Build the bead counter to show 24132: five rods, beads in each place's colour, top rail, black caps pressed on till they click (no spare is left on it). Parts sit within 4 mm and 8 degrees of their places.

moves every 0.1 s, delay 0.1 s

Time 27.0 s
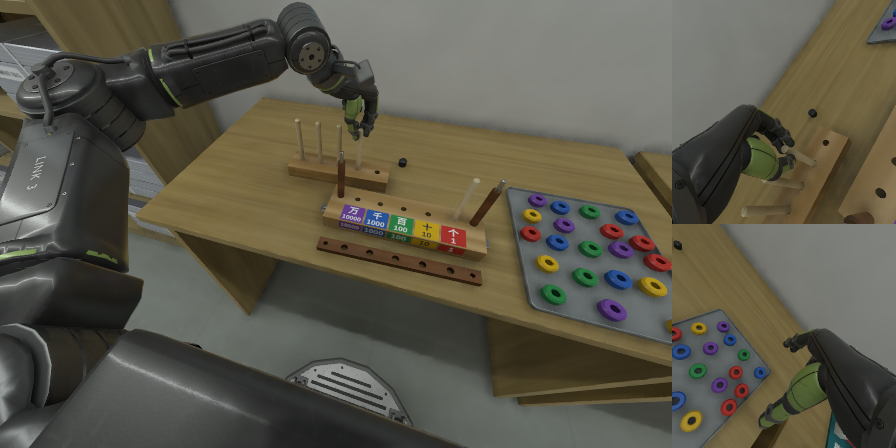C552 R655546319500600503494497600096t515488623i523606624m506606625r490540566l479539560e629536238 L511566374507600507428510432006t515465624i524443625m506445626r490460566l479461560e420532326

Lt500494498i499502499m500502498r500499499l500500499
Lt501489496i499504498m500504497r500500497l500500497
L499498500t501486495i498507497m499506496l501500497
L499488500r500500497
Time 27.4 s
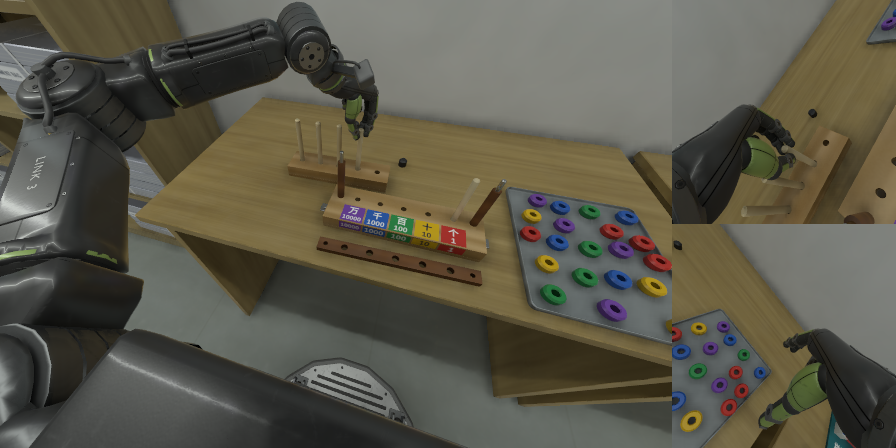C552 R655546319500600503494497600096t515488623i523606624m506606625r490540566l479539560e629536238 L512566374507600507428510432003t515464624i524443626m506447625r490460565l479461558e420532326

L500477498i498508497m499506498r500500497l501499497
L505469492m500505499r500500497e507482498
L512468485500501500500t501492498i499507498m501500501r500500497l500500498
L522480475500502500500r500499497l500500498
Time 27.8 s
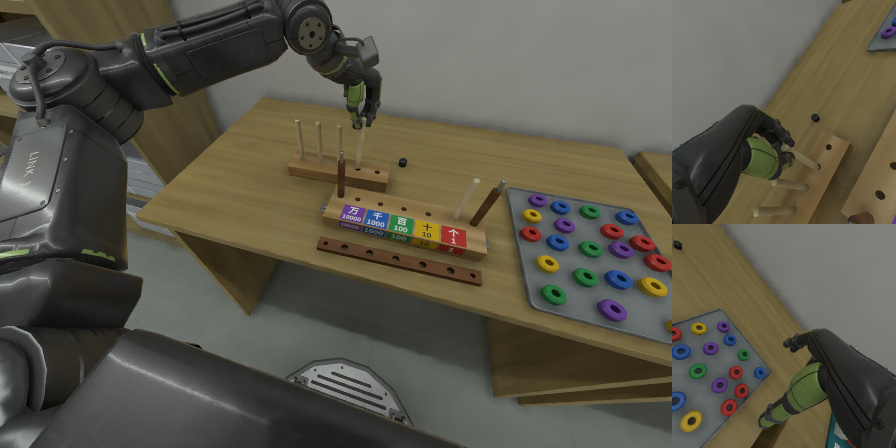C552 R655546319500600503494497600096t515488623i523606624m506606625r490540566l479539560e629535238 L513557372507600507428510432000t515462623i524443625m505451624r490460561l479460555e422527325

L530495467500502500500l500500498
L532502464500502500500i498508497r500499498l500499498
L532502463500503499500
L533502463500503499500e524491502
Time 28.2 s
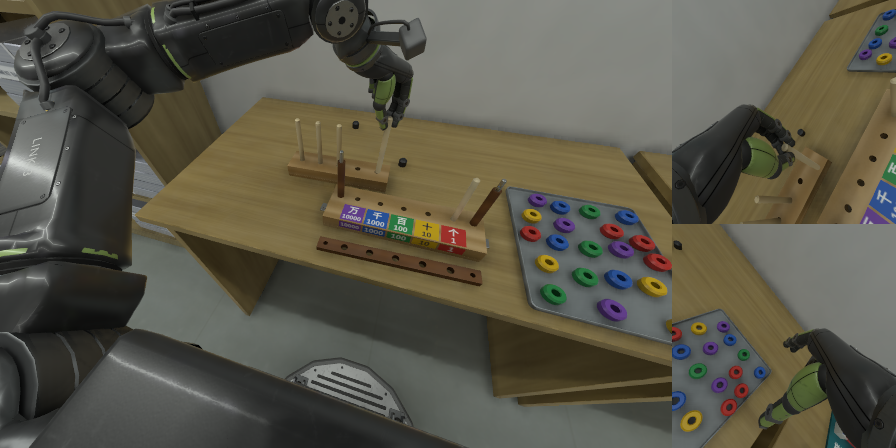C552 R655546319500600503494497600096t515488623i523606624m506606625r490540566l479539560e629535238 L525553360507600506426510434001t515462624i524443626m506449625r490459558l479460552e429523326

L533502463500503500500m500501499r499499499l500499499e527489501
L531502464500503500500t501491497i498508497e528490500
L529502466i498509497r500499499l500499499e528494500
L522502473500502499500r500498499e523497500
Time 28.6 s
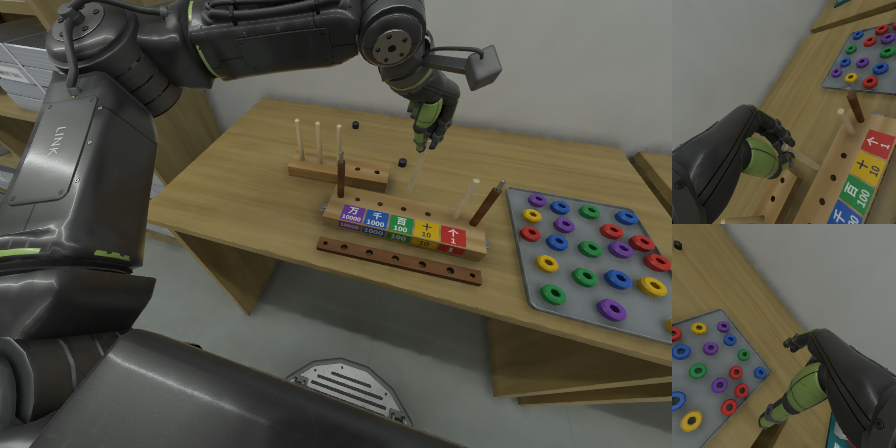C552 R655546319500600503494497600096t515488623i523606624m506606625r490540566l479539560e629535238 L539555344507600506423510437001t515462624i524443626m506450624r490458557l478459551e440519327

L515501482t502490497
L506500491
L501499497
Li497510496
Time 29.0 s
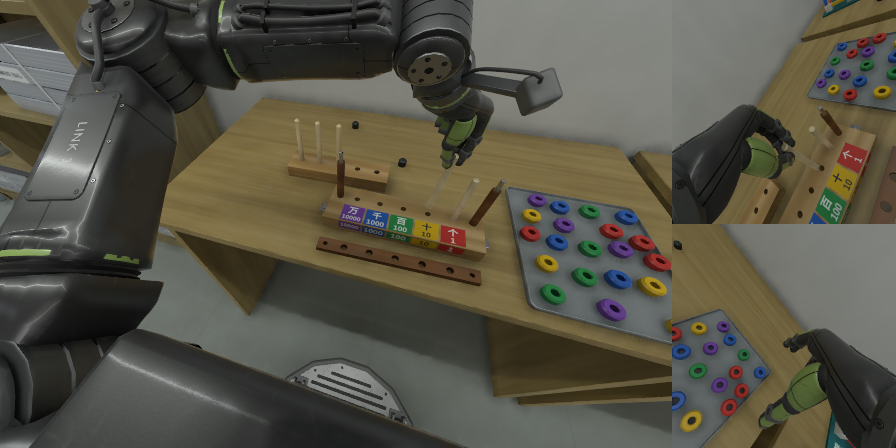C552 R655546319500600503494497600096t515488623i523606624m506606625r490540566l479539560e628535238 L547556335508599506422510439001t515462624i524443626m506449624r490457556l478458551e447517327

Lt501492497i498509496m500500501
Lt501493498
L497505500498500498500
L496511501497500496500i497508497
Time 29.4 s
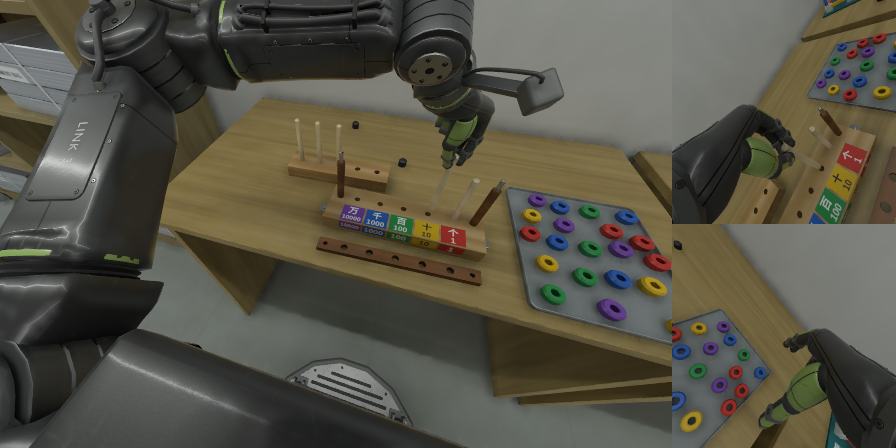C552 R655546319500600503494497600096t515488623i523606624m506606625r490540566l479539560e629535238 L547556335508599506422510439001t515462624i525444625m506449625r490457556l478458551e447518327

L497515501497500497500
L498515499
L499515499
L499515499t503490496
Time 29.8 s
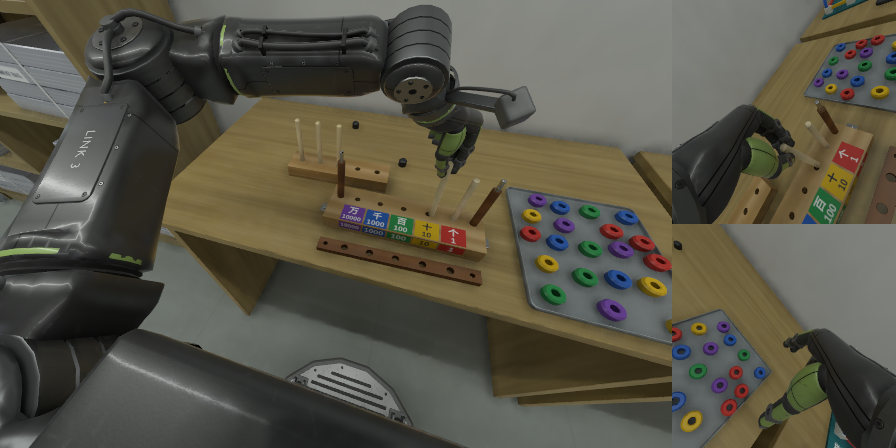C552 R655546319500600503494497600096t515488623i523606624m506606625r490540566l479539560e629535238 L547561336512599502422511438002t514463624i523443625m506449625r490457556l478458551e445522328

L498510499t503488496i498509497m500501499
Lt503487495i498510496
Lt503488496i498511496
L499501500
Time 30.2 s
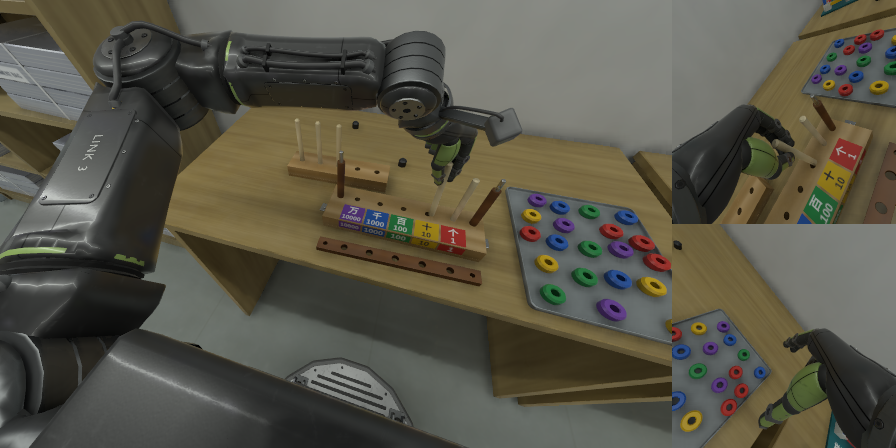C552 R655546319500600503494497600096t515488623i523606624m506606625r490540566l479539560e629535238 L546565336512599502422511438001t515462624i523443626m506450624r490457556l478458551e445524329

L499500500
L499497499
L498492499
L499489499t503491497m500499500
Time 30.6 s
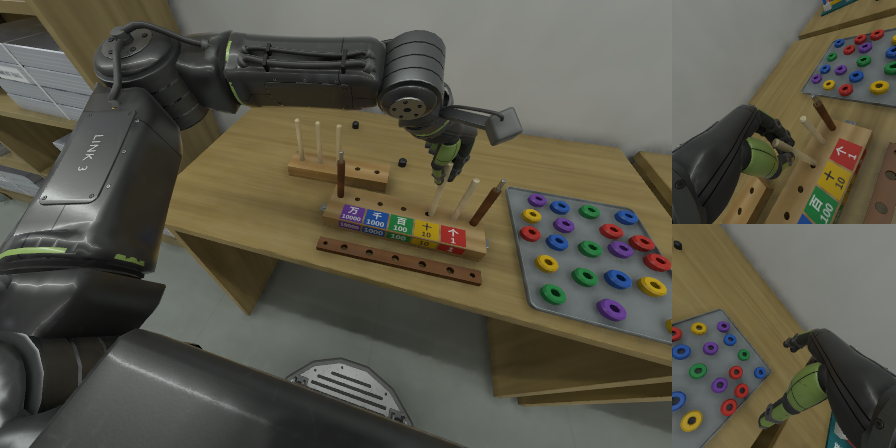C552 R655546319500600503494497600096t515488623i523606624m506606625r490540566l479539560e629535238 L547565336512599502422511438000t515461623i524442626m506450624r490457556l478458551e445524329

L499489499t502494498i498510496m500498501e501491497
L499492499e501494498
Le500499500
Lt503492498
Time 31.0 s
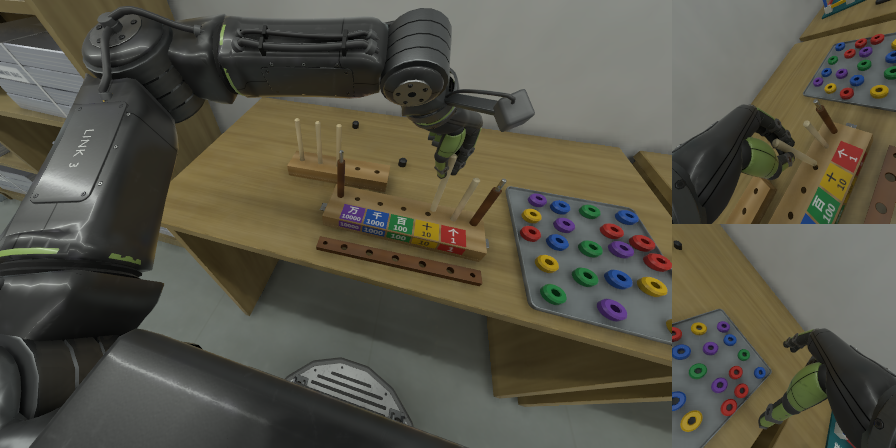C552 R655546319500600503494497600096t515488623i523606624m506606625r490540566l479539560e629535238 L546561336512599502422511438001t515462624i524443625m506449625r490457556l478458551e445521328

hold
L499501500501500500500
L499506500502500503500
L500511500503500506500
